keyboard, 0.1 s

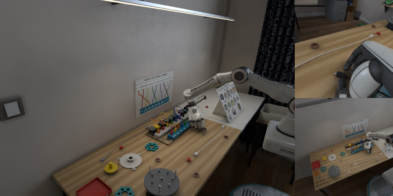R 440 709 1214, 38 92 -6, -14 0 -99, 12, tips 24 43 155, 24 91 157, 9 62 106, -14 57 94, -31 56 85. Base. Camera 717, 0 35 94, 100 -1 0

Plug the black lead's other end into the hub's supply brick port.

> x6 index 0 -1 0
